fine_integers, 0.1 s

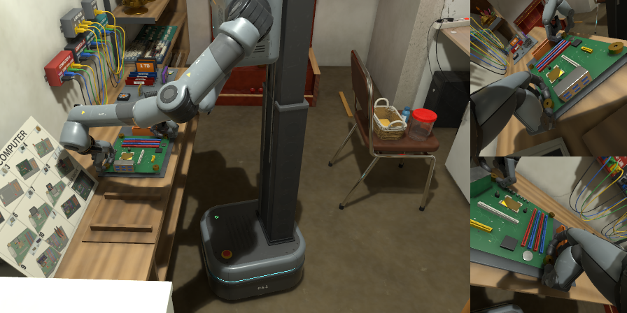R 340 -37 30, 0 -1 -100, 85 -52 0, 7, tips 16 30 107, 26 64 109, 6 44 69, -13 40 61. L 559 104 30, 1 0 -100, 36 93 0, 8, tips 16 -30 108, 26 -65 109, 6 -44 67, -13 -41 59. Base. Camera 366 1248 872, -18 -78 -60, -97 23 0
33956,-3667,2993,27336,15384,-94,741,1599,2993,10728,2550,6386,10863,560,4382,6888,-1323,4033,6096,55860,10356,3014,5679,30819,-21,780,1638,-2977,10754,2556,-6452,10891,560,-4360,6704,-1333,-4092,5892,0,0,0

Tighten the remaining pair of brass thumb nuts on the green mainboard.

34069,-3687,2981,24329,19785,-82,1130,1599,2693,10828,2543,6608,10875,560,4387,6869,-1325,4033,6114,55895,10462,2999,514,31334,-2,1050,1538,-2777,10854,2551,-6599,10898,560,-4363,6725,-1335,-4089,5909,-5,0,3
